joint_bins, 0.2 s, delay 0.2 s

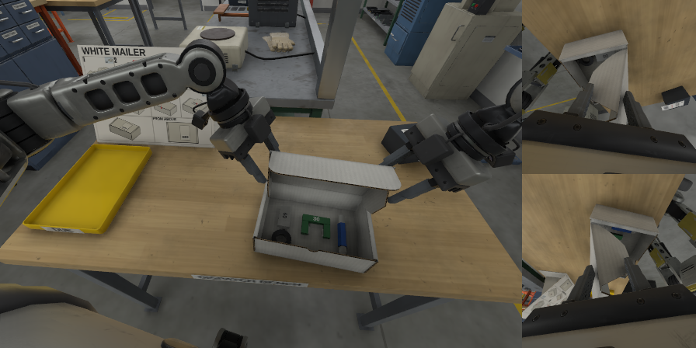R joints 106 53 -112 108 -63 58 -74, 420 -140 988, -3 47 -88, -88 -43 -20, 52. L joints 71 48 -69 115 91 -75 133, 404 85 988, 4 -47 -88, 93 -31 20, 52. Torso joints 429. Base. Head 16 49. Camera 115 21 1300, 64 18 -75, 27 -96 0

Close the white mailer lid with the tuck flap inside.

121 132 124 135 118 119 131 120 121 132 125 135 120 134 130 120 128 128 128 128 128 128
